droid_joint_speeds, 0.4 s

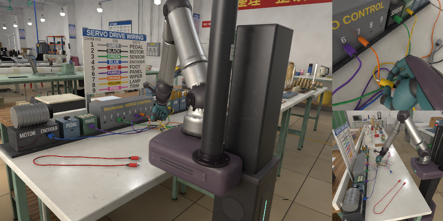R joints 23 36 -8 113 39 1 11, 500 -227 39, 25 30 -92, 35 -91 -21, 1, tips 17 35 105, 18 57 108, 7 45 63, -10 43 56, -22 42 51. Torso joints 649. Base. Camera -305 611 403, 63 -74 -25, -75 -66 4

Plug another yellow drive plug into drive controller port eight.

[-0.57, 0.38, -0.96, -0.52, -0.04, 0.91, 0.76, 1.00, 0.000, 0.000, 0.000, 0.000, 0.000, 0.000, 0.000, 0.000, 0.000, 0.000, 0.000, 0.000, 0.000, 0.000, 0.000, 0.000, 0.000, 0.000, 0.000]
